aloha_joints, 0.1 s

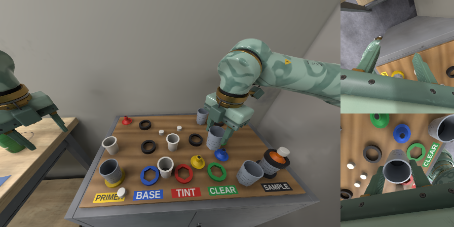R joints 113 44 -85 119 -117 121 -83, 418 -167 145, 1 0 -100, -89 -46 0, 50. L joints 128 70 -100 116 -120 125 -122, 423 344 159, 3 3 -100, 82 -58 0, 68. Torso joints 272. Base. Camera 180 -5 419, 79 -4 -62, -6 -100 0
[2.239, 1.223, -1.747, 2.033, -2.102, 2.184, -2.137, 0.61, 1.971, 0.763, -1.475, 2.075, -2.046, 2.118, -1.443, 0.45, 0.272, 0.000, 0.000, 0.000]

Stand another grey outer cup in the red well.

[2.281, 1.242, -1.782, 1.919, -2.113, 2.229, -2.350, 0.61, 1.918, 0.636, -1.413, 2.123, -2.044, 2.117, -1.144, 0.37, 0.272, 0.000, 0.000, 0.000]
